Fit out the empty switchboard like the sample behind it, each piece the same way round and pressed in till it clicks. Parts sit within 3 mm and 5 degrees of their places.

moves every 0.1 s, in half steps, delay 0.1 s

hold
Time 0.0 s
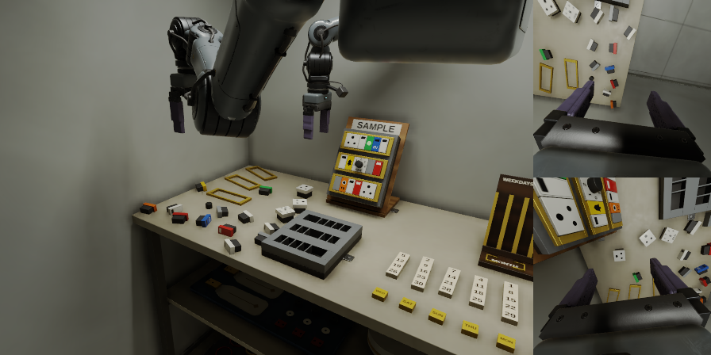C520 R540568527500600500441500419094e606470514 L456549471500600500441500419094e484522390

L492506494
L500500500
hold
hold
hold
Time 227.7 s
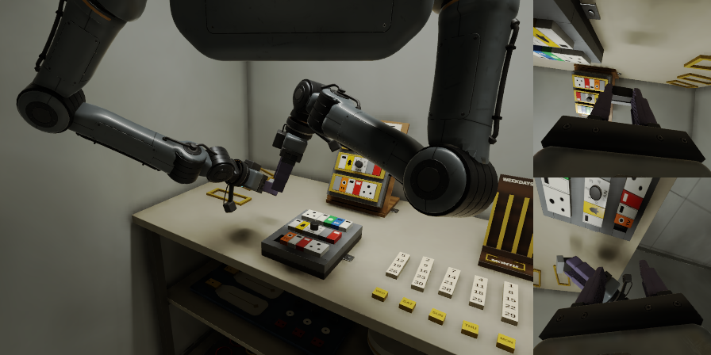C520 R506579450466594504489500401060e563546368 L505596485566549556436500577035e395527430

L509472414522576451500
L490478390514572451500
L476484377508568454500
L470488397503554464500
L477492429499536476500
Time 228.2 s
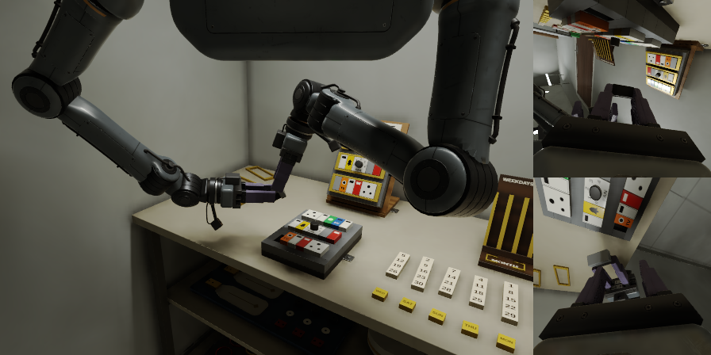C520 R506579450466594504489500401060e563546368 L504589458600505502498499600035e391520435

L489496462498520486500
hold
hold
hold
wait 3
R494484504500506504500 L492484506500506486500
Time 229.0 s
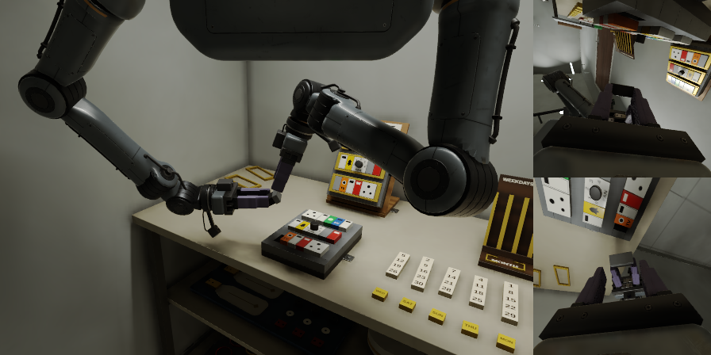C520 R506579450466594504489500401060e563546368 L502588451599496490510500599035e392521437

R488464508502514508500 L482462515497514470500
R482438515502522514500 L471438527490524452500
R477422521503528518500 L461422531486532440500
R473432521505526518500 L465432527486528446500
R477456517504522514500 L475452521489520462500
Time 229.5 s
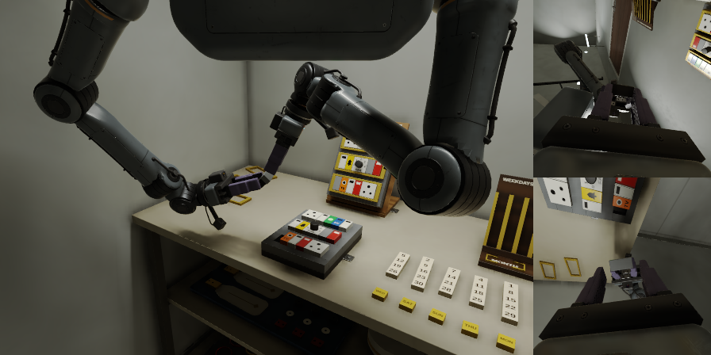C520 R503567453458590512474500404060e561546368 L496576456590463475527500596035e398525441

R482484509502514508500 L486476508493510480500
R486504506
hold
hold
hold
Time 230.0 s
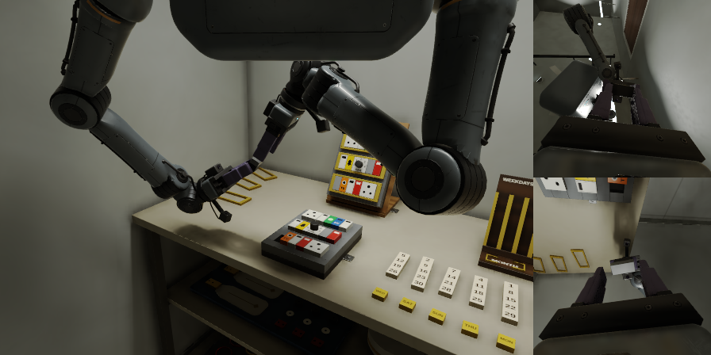C520 R498562456454587518463500407060e562547371 L492569458579447470536500593035e403528442

hold
hold
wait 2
R496508500
R494514502
R490518502
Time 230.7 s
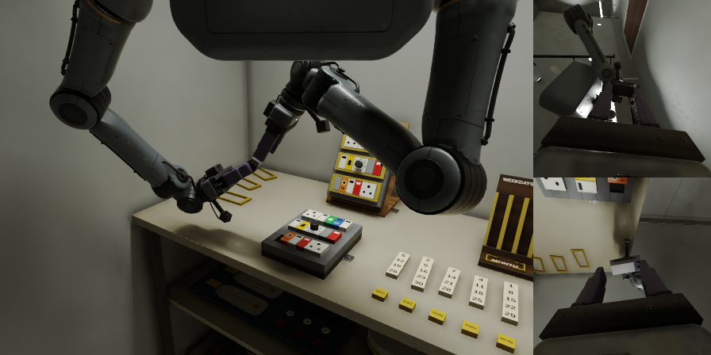C520 R498563456454587518463500407060e562547370 L492569458579447470536500593035e403528442

R488520504500498500500
R492518502
R494512502500500500460
R496506502500500500460
R498500502500500500460
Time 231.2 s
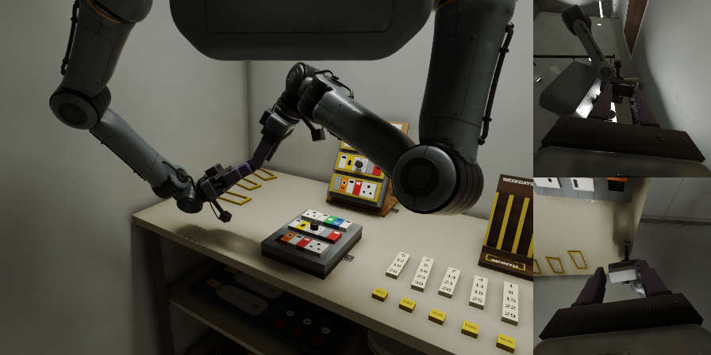C520 R496567457454587518464500407060e560546370 L492569458579447470536500593035e403528442

R500500500500500500460
R500500498500500500460
R500500498500500500490
R500500500500500500490 L500500500500500500517
R500500500500500500490
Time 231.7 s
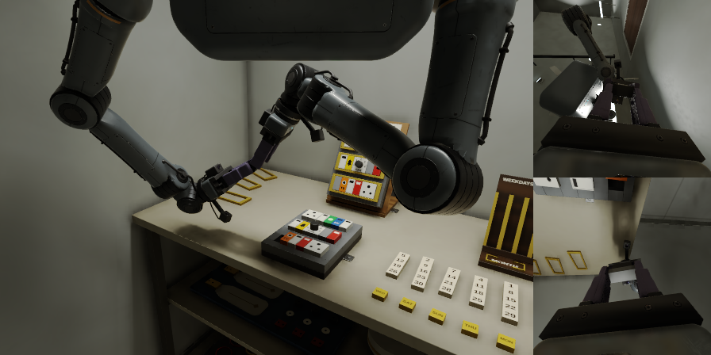C520 R495568457454587518464500407044e560546370 L492570458579447470536500593035e403528442

hold
hold
hold
hold
L498500502
L492506504
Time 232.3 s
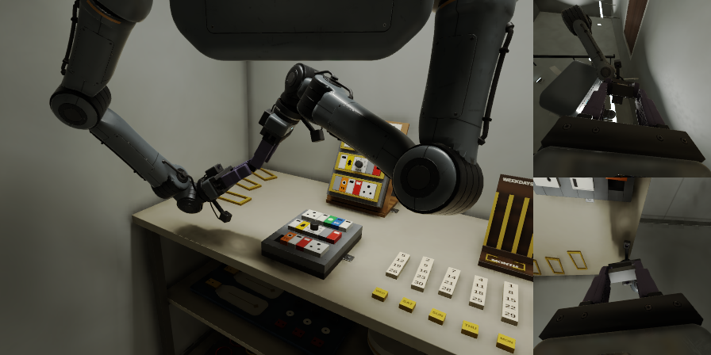C520 R495568457454587518464500407044e560546370 L492570458579447470536500593052e403528442

L484512507
Re506504506 L488508504
Re512506512
L498502500
R504498498500496498500e502502506 L480512509500498502500
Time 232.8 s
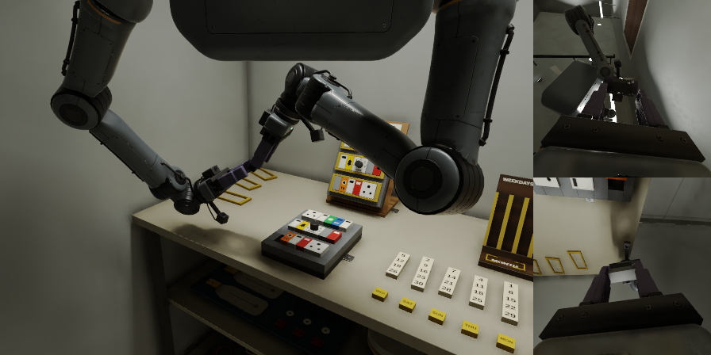C520 R495568457454587518464500407044e561547371 L490571459579447470536500593052e403528443

R508494496500488498500e490498502 L457526518500496506500
R510500492498466494500e466494501 L437532530505486520500
R512514486498442490500e450492510 L427530541511472538500
R511528484500422486500e469504535 L418526549512460556500
R513540484501408482500e496514560 L414522557508450570500
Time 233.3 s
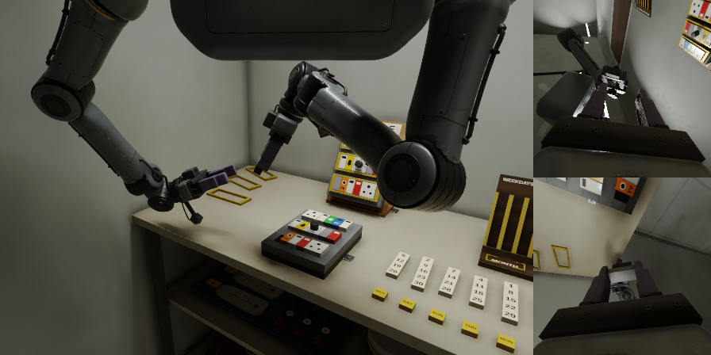C520 R498569454455590502497500400044e555546372 L475578467592467481520500598052e396523440

R518544485505400480500e506514560 L410520561503446576500e402382439
R518544487507400482500e506510548 L404520561495444576500e420374451
R518544489512400486500e511508538 L400518562485444577500
R518544491514400490500 L398518558477444575500
R518544493516400491500 L396518554472446569500
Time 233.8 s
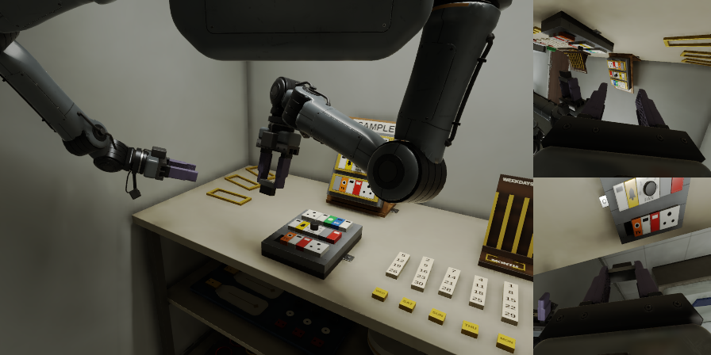C520 R502581451483596478580500440044e555549386 L449584484588538529468502595052e372491426

R516544495518400493500 L398516548468448563500
R514544496518400497500 L417512537470458549500
R514542498516402501500 L445508522477472533500
R512544498516402505500 L472506511487484516500
R508544498516404509500 L490502504496494506500
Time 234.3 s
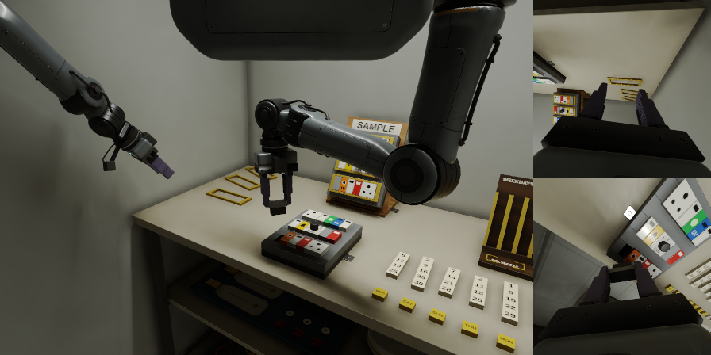C520 R507594450504599490595500533044e563550389 L427587494546579540434500575052e368474424

R506546496512418510500
R504550496508438508500
R502544500504464506500e514502508
R500532502502486502500
R498516500500496500500
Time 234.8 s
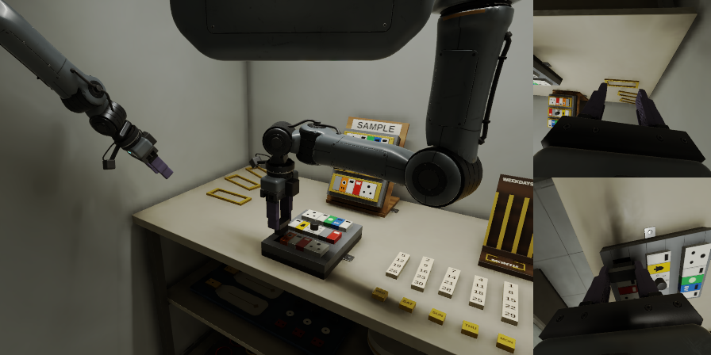C520 R508606449500600500560500580044e572551389 L426587494544580540433500575052e368474424

R500506500
hold
hold
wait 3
R500504500500500502500
R500510500
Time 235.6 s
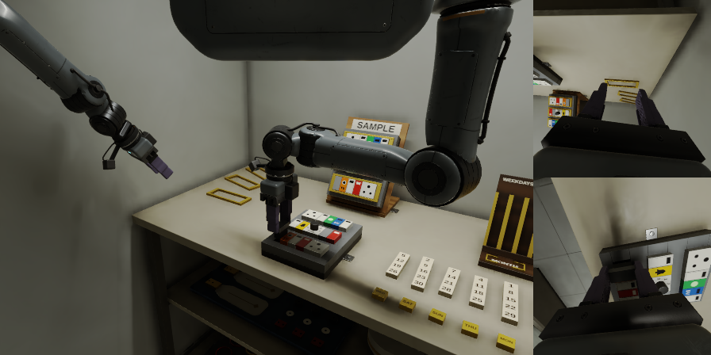C520 R508608449500600500559500581044e573551391 L426587494545580540433500575052e368474424

R500514500
R500518500
R500524500 L500500500
R500526500
R498528500
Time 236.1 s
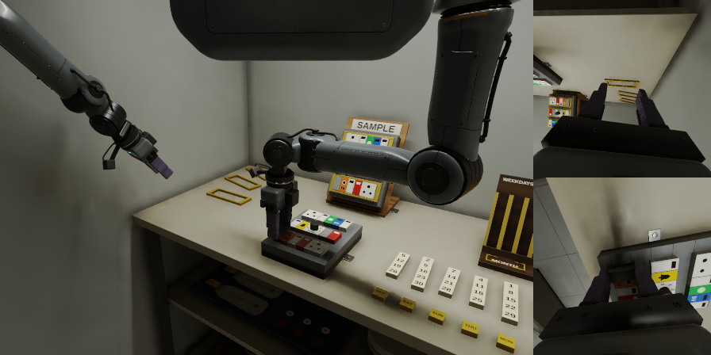C520 R508613449500600500559500581044e575551393 L427587494545580540433500575052e368474424

R498528500
R500526500
R500524500
R500526500
R500524500
R500518500
R500510500
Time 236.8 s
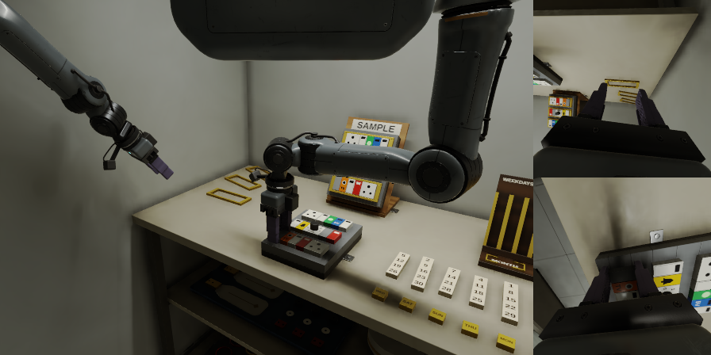C520 R508615449500600500559500581044e575551395 L427587494545580540433500575052e368474424

R500502500
R500496500
hold
hold
hold
R500496500500500500511 L512508512496512504525
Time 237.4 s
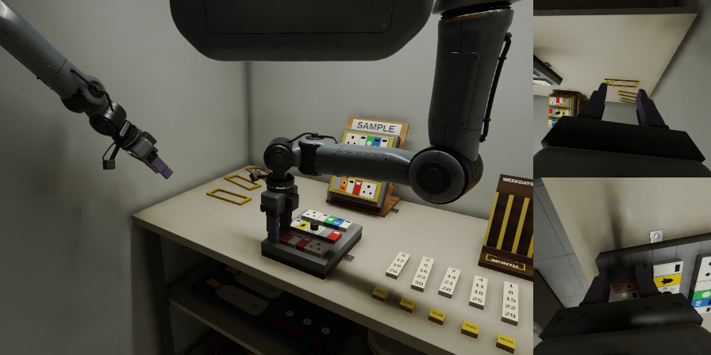C520 R508615449500600500559500581044e576551394 L426587494545580540433500575052e368474424

L529518525492526510500
L552532546489544518500
L566544560487560524500
L579546573487570530500
L581546577491574534500e611588644
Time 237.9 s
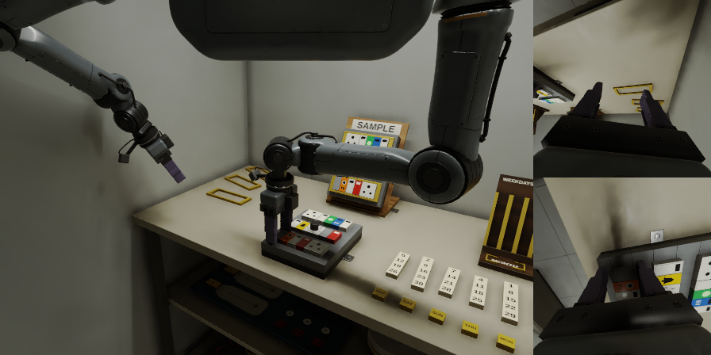C520 R507614449500600500559500581055e576551394 L436594503543588519461500592074e374491436

L581546581495576536500e633556651
R500500500 L577548583501576538500
L577548583507574536500
R500498500 L571548582511570534500
R498490498 L554550566511556526500
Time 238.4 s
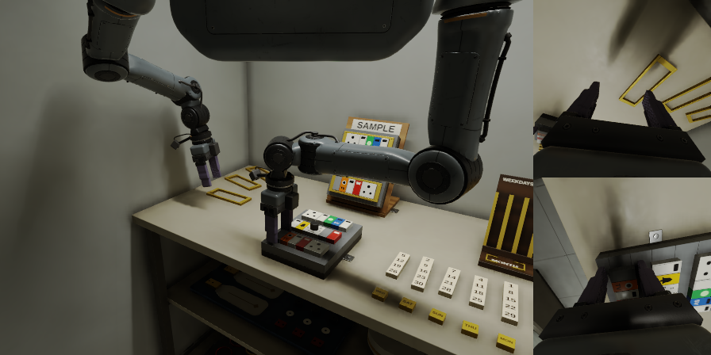C520 R508614449500600500559500581055e576551394 L458607525516599495531500595077e412507473

R500478498 L538552549511538518500
R498460498 L517544525506520512500
R500450498 L504532508504508504500
R498454500 L498516502
R498468500 L496506500
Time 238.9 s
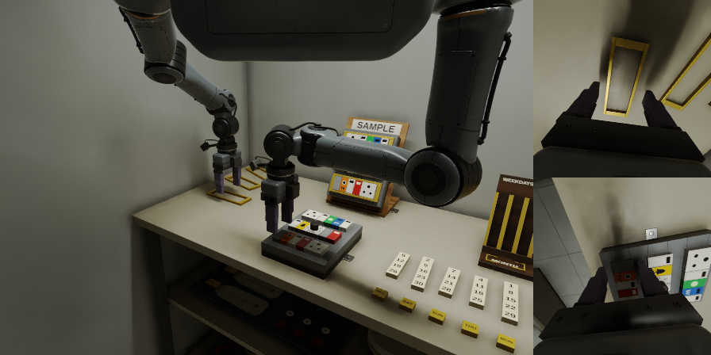C520 R508606449500600500559500581055e572551389 L468618536500600499560500580077e439509482

R500484502
hold
R500500500
hold
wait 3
L500508500
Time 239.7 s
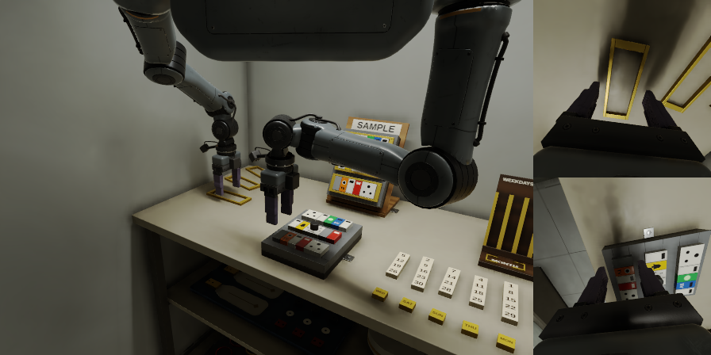C520 R508602449500600500559500581055e569551387 L467619536500600500560500580077e438510481

L500514498
L502522498500498502500
L500524498
L502520500
L500512502500500500460
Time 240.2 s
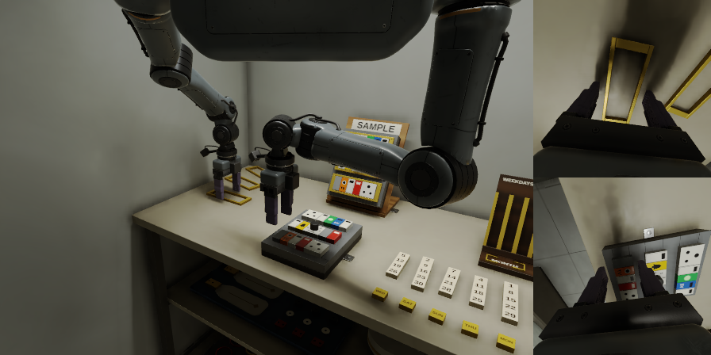C520 R508602449500600500559500581055e569551387 L467623536499600500559501581077e443512481

L500506500500500500460
L500502500500500500460
hold
L500500500500500500460
L500500500500500500460
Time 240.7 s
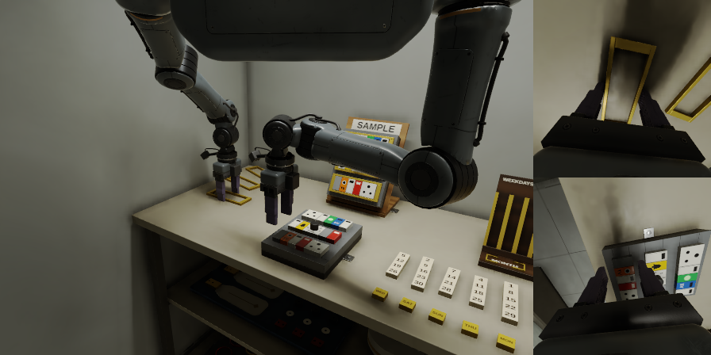C520 R508602449500600500559500581055e569551387 L467625536500600500559501581059e445513481

R498498498 L500498500500500500490
R492490488 L500486500500500500490
R483476477 L498470500500500500490
R471460461 L486448502
R462450449 L472428503
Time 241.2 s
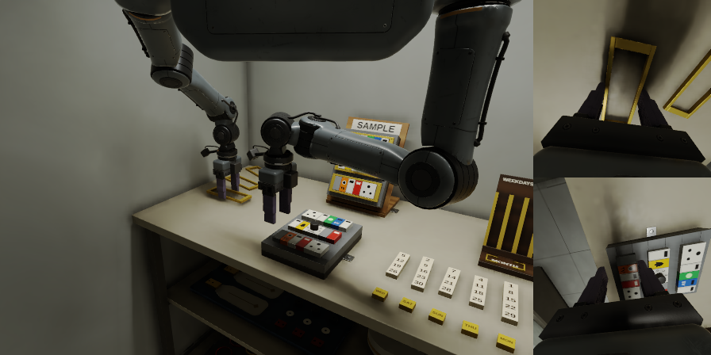C520 R506599446500600500559500581055e568551386 L468622536500600500559500581058e441511481

R466456457 L446424506
R477470471 L426430509
R490484486 L434450506
L454468506
L478486503
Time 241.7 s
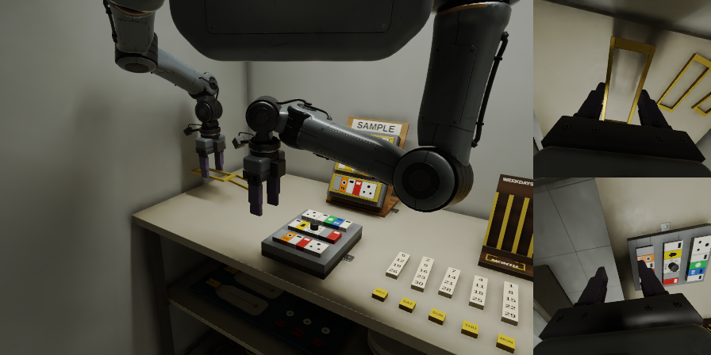C520 R498589437500600500559500581055e564550381 L453604538500600500559500581058e421502481

hold
hold
hold
R500500500500502500500
R504500504500510500500
R508502508500518500500
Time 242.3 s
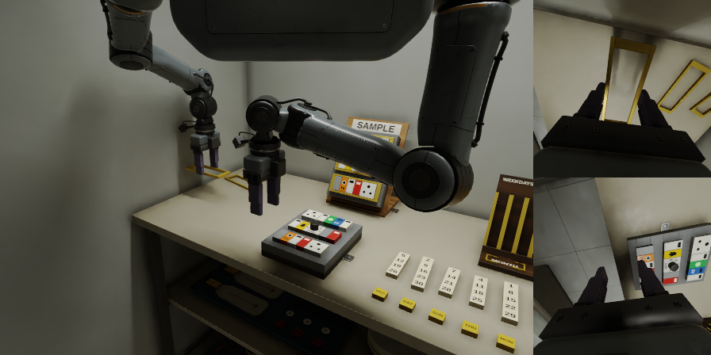C520 R499589437500600500560500580055e564550381 L450602538500600500559500581058e419501480

R510502512498526502500
R513502516498536502500
R517502519498544500500e500498498
R523502523498552500500e498498496
R525502525498560502500e500498496
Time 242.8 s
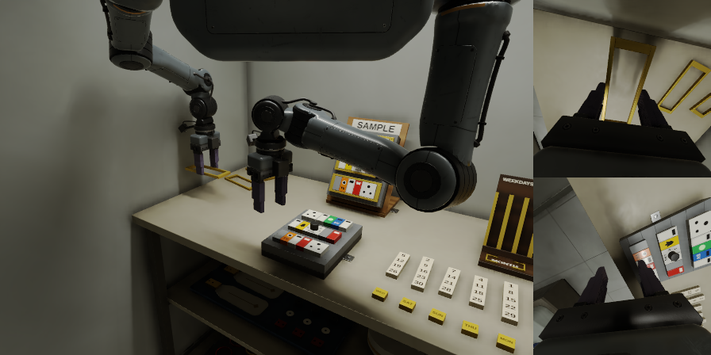C520 R502590441499600499580502559055e565550381 L450602538500600500559500581058e419501480

R531504527496568502500e502500496
R535504529496574500500e502500496
R539504531496580500500e500500496
R543504533496586500500e502498496
R547506530496590498500e504500496
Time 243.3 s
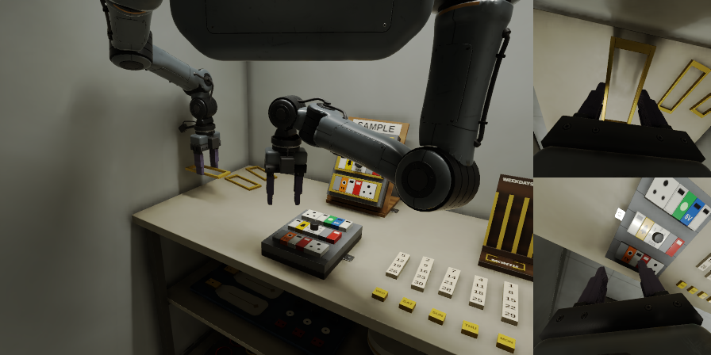C520 R511591448496600497600504495055e565549380 L450602538500600500559500581058e419501480

R551506530496594498500e504500496
R555506530496596498500e502500494
R559504530496598498500e504498494
R561504528496600498500e504498494
R565506524496602498500e504500494
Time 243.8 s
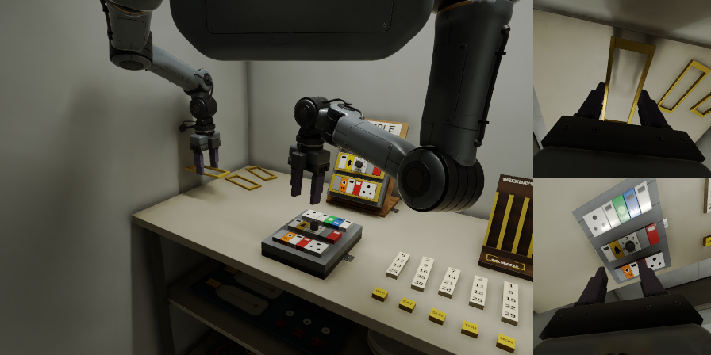C520 R526592457494600497557501418055e565549378 L450602538500600500559500581058e419501480

R567506520496600498500e506500494
R567506518496598496500e506498494
R567504516496594496500e504498494
R567504514498592498500e504500494
R564504510498588496500e506500492
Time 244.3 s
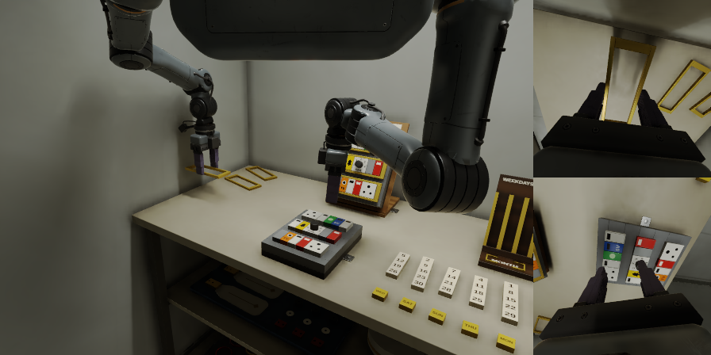C520 R544594462494600498465496406055e566549376 L450602538500600500559500581058e419501480

R560504506498582496500e506498494
R558502504498578498500e506498492
R554502500500572498500e504498492
R550502500500564498500e504500494
R554502508498558496500e508502506
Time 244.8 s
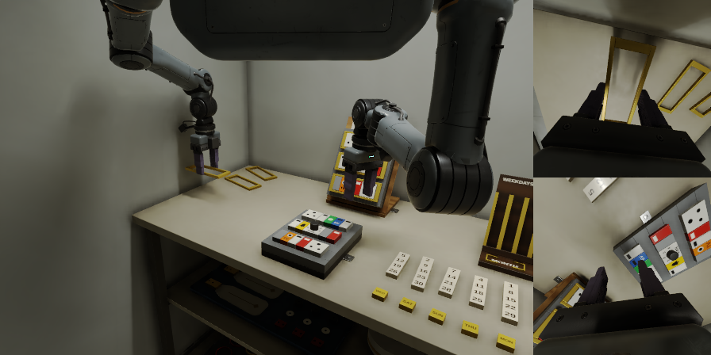C520 R561595464496600501409496459055e566548374 L450602538500600500559500581058e419501480

R559504516498552494500e513506518
R557504518498546496500
R544502512498536498500
R528500509500524498500
R516502505500514498500
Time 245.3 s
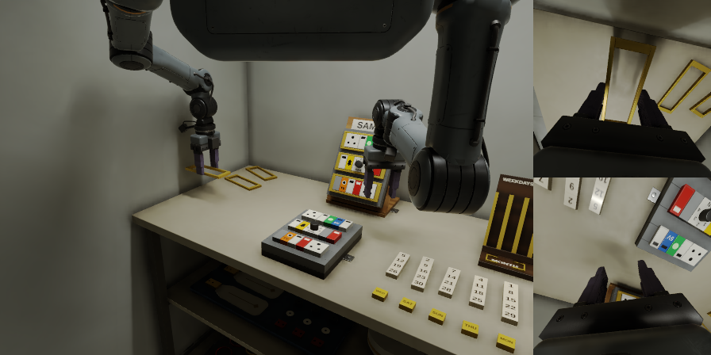C520 R576595467499600500400499505055e568549378 L450602538500600500559500581058e419501480

hold
hold
hold
L503500480
L507500458
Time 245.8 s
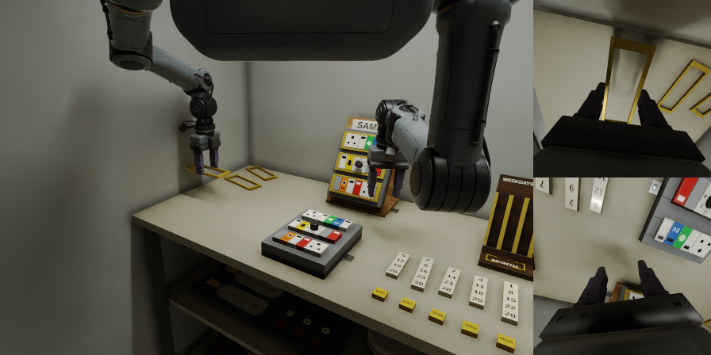C520 R578596468500600500401500511055e569550378 L450602538500600500559500581058e419501480

L510502430
R500500500 L513500413e443500466
L511500424
L508500450
L505500476
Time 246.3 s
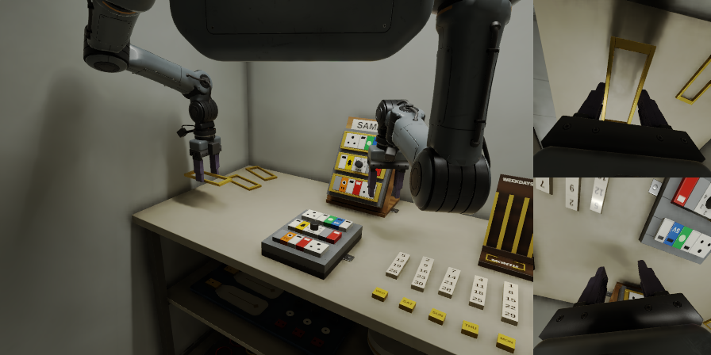C520 R578596468500600500401500511055e569550379 L453602520499600500559500581058e407502473

hold
L500500500
hold
hold
L504502500502500498500
L514506498506500496500
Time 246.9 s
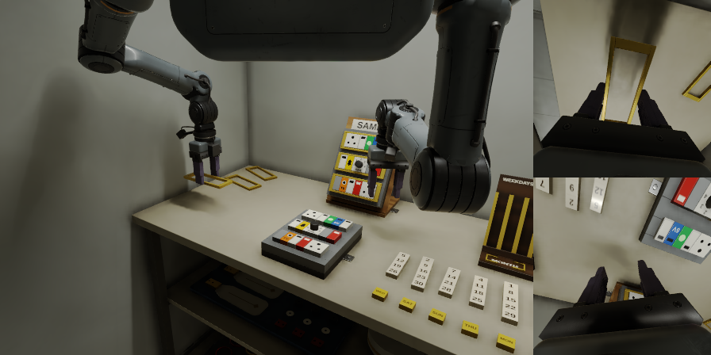C520 R578596468500600500401500511055e569550379 L453602517500600500559500581058e405502472

L528510493510498494500e493520482
L538514491512494492500e491532470
L544512488516490487500e487536462
L546506488519486485500e480538455
L542500491523482485500e478538449
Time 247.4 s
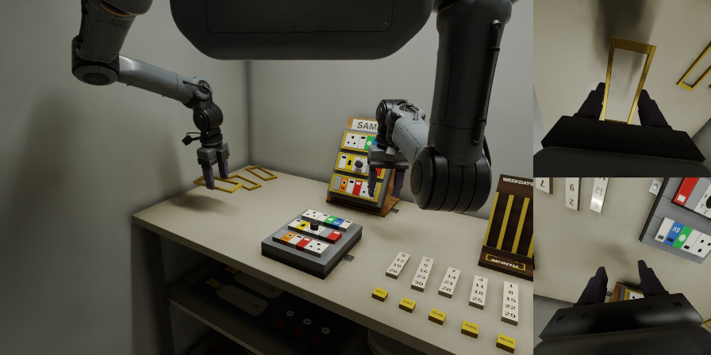C520 R578596468500600500401500511055e569549378 L463605515508599511553486583058e403508466

L536492493524478487500e478538445
L524484495522476489500e480534443
L512478496520474489500e480528443
R500500500 L502476496518474491500e480520447
L494478498516478495500e482516455
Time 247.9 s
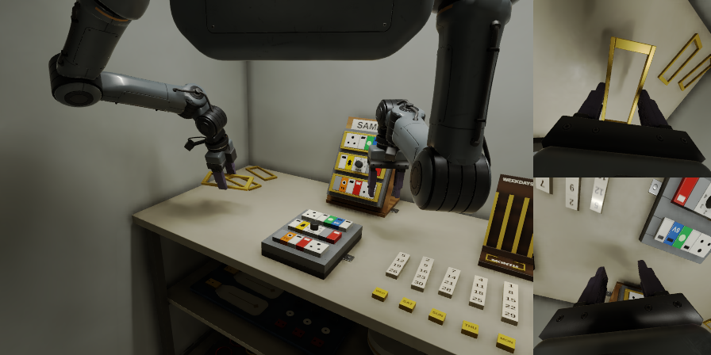C520 R578596468500600500401500511055e569549379 L470601513513593534531464588058e398518451

L492482498512482498500e487510466
L492486498508488498500e491506478
L496492500504494498500e496504488
hold
hold
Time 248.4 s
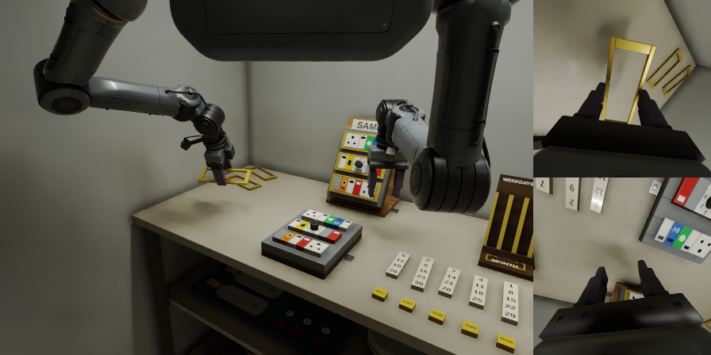C520 R578596468500600500401500511055e569550378 L468597513511590543519456588058e394520442

L510506490498486500500
L521512477494470500500
L541518459490448500500
L554520446488428500500
L560516444488424500500
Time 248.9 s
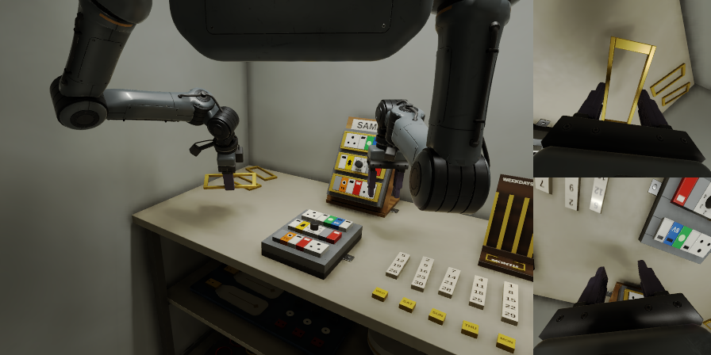C520 R578596468500600500401500511055e569550378 L474600506499592539491461592058e402528441

L556510446488426498500e661598410
L556508440488424496500e649570399
L560506430488416492500
L568502428490410490500
L574502429490408488500
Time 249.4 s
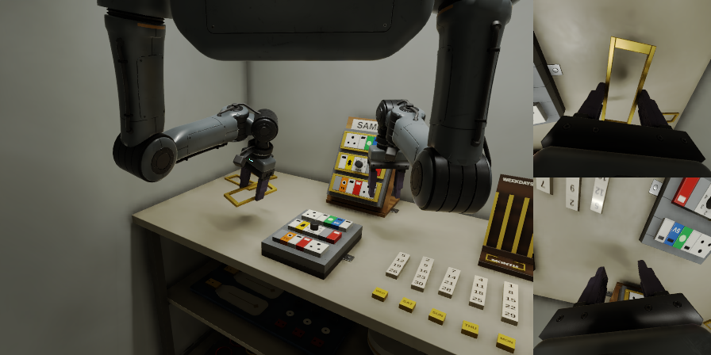C520 R578596468500600500401500511055e569550378 L491602489481596518427473563058e440550420

L576502429492410488500
L576502429496410486500
L576502431499410484500
L578502433501410484500
L578504435504410486500
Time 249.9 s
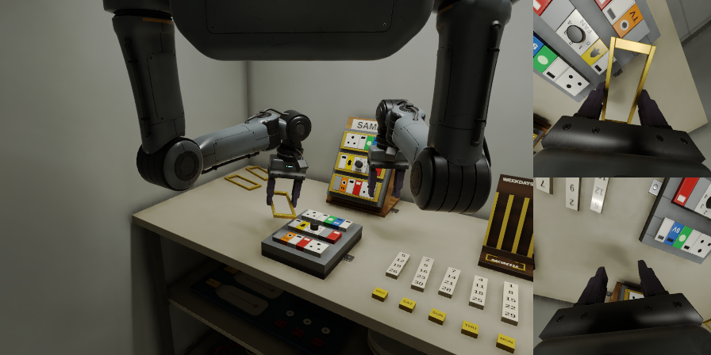C520 R578596468500600500401500511055e569550378 L512603469487599498402487483058e455551410

L576504439508412486500
L566510448508422488500
L549520460506440492500
L533528475504462494500
L516528489502482496500
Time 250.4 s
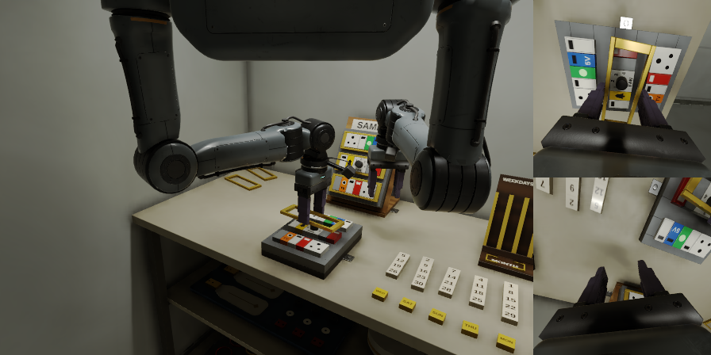C520 R578596468500600500401500511055e569550378 L530606455499600499437499423058e453551408

L502518498
L498508500
hold
hold
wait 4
L500504500510498496500
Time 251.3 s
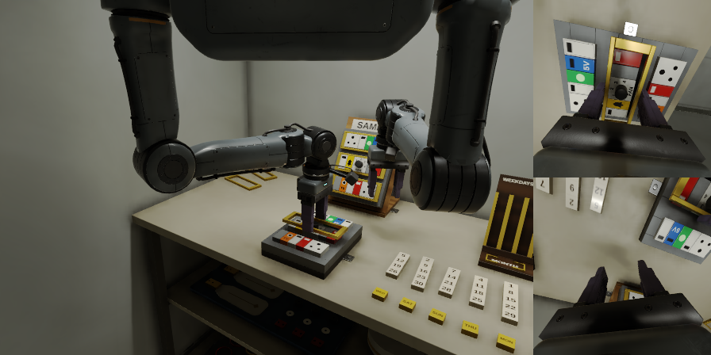C520 R578596468500600500401500511055e569549378 L531610454500600499440500420058e453551409

L500508500518498491500
L498510500512498494500
L500510500
L506508504500500498500
L508504508498500500500
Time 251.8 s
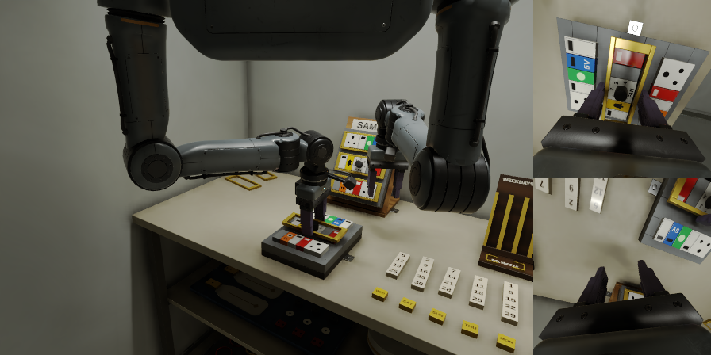C520 R578596468500600500401500511055e569549378 L530612454505600508442509419058e446551412

L504502508492500506500
L504502506488500508500
L504504504492500506500
L502504504498502500500
L502502504
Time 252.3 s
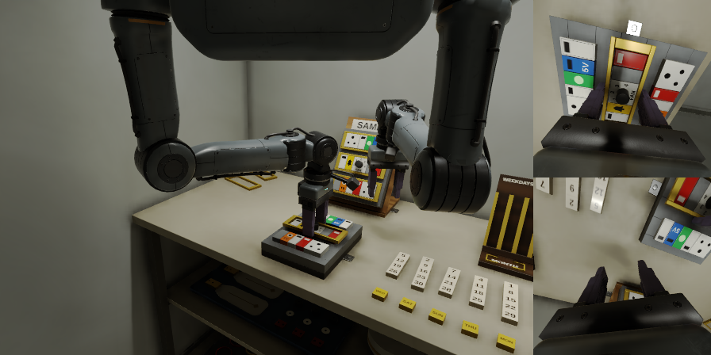C520 R578596468500600500401500511055e569549378 L531613455499600500442500419058e453551411

hold
L502500504
hold
L502502504
L502508502
L500516500
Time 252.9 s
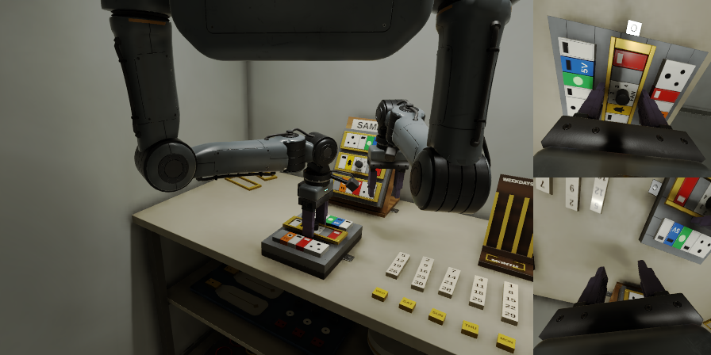C520 R578596468500600500401500511055e569549378 L531614455500600500441500419058e453551410

L500524500
L500526500
L500528500
hold
L500518500
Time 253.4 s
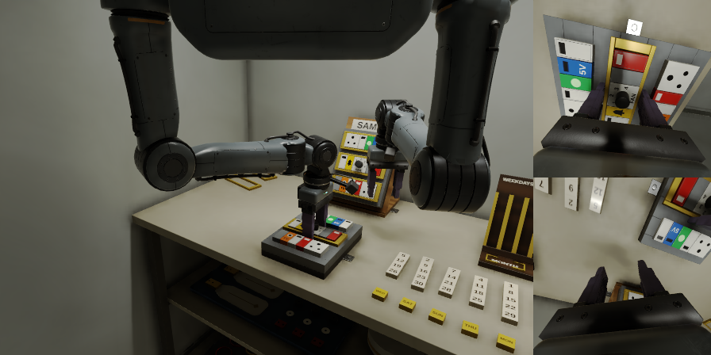C520 R577596468500600500401500511055e569549378 L531615455500600500441500419058e453551411

L500510500
L500508500
hold
hold
hold
L500502500
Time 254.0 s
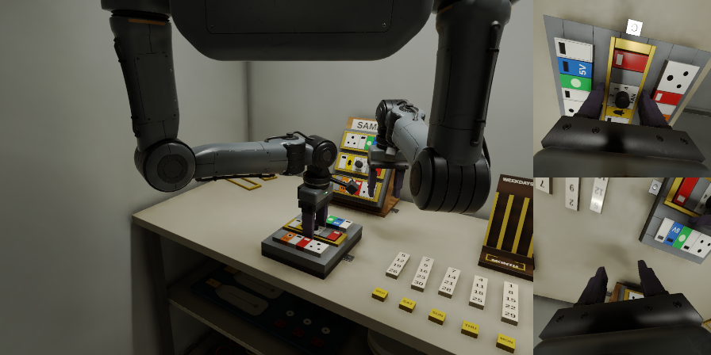C520 R578596468500600500401500511055e569550378 L531615455500600500441500419058e453551411

L500496500
hold
hold
hold
L500494500
